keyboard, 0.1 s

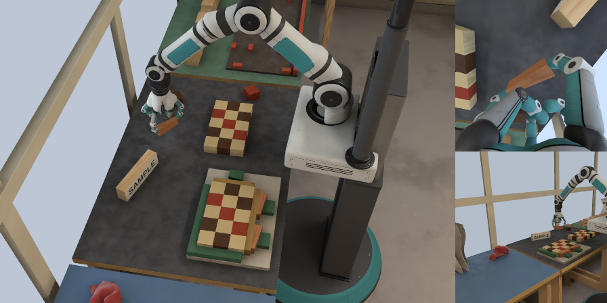R -244 1365 1337, -1 100 0, -70 -1 71, 39, tips 0 28 100, 52 -15 148, 16 22 109, -16 22 109, -50 -15 147. Base. Camera 1467, -1 76 66, 100 1 0

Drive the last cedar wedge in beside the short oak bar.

> d20 r1 s20 e5 x1
